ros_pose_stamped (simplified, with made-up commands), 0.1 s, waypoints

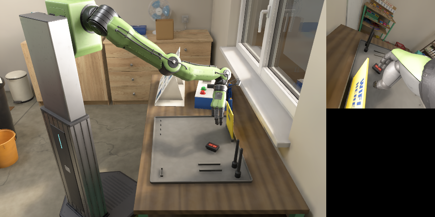R 369 -605 127, -1 -9 -100, -95 -30 3, 50, tips 15 15 125, 23 79 125, 6 79 125, -10 40 66. Base. Camera -655 -1110 825, 66 57 -49, 64 -77 -2
pose: {position: {x: 0.3685, y: -0.6051, z: 0.1271}, orientation: {x: 0.806, y: -0.590, z: 0.023, w: 0.038}}
gripper: {position: 0.0496}
thumb: {thumb_x: 0.0153, thumb_y: 0.0145, thumb_z: 0.1246}
index: {index_x: 0.0233, index_y: 0.0790, index_z: 0.1254}
middle: {middle_x: 0.0064, middle_y: 0.0793, middle_z: 0.1252}
ring: {ring_x: -0.0104, ring_y: 0.0402, ring_z: 0.0660}
base: {forward: 0.0000, left: 0.0000, turn_left: 0.000}

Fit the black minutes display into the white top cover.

pose: {position: {x: 0.3691, y: -0.6046, z: 0.1275}, orientation: {x: 0.808, y: -0.587, z: 0.025, w: 0.038}}
gripper: {position: 0.0497}
thumb: {thumb_x: 0.0155, thumb_y: 0.0146, thumb_z: 0.1249}
index: {index_x: 0.0233, index_y: 0.0790, index_z: 0.1253}
middle: {middle_x: 0.0063, middle_y: 0.0789, middle_z: 0.1249}
ring: {ring_x: -0.0104, ring_y: 0.0400, ring_z: 0.0653}
base: {forward: 0.0000, left: 0.0000, turn_left: -0.108}
